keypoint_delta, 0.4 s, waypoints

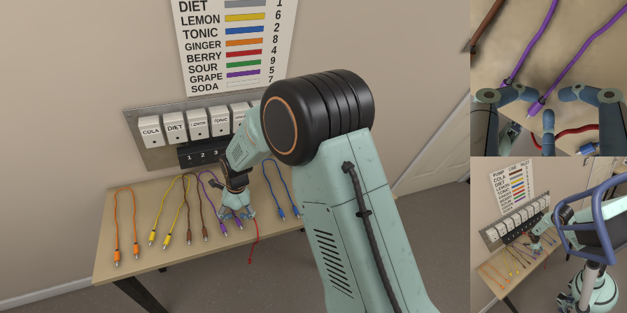R 3 680 413, 0 100 -1, 86 0 51, 30, tips 0 -23 133, 20 12 133, -20 12 133. Base. Camera 1515, 0 69 72, 100 0 0

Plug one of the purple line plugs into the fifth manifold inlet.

R500512499496501498504501503t500500500i500500500m499500500 B500500500
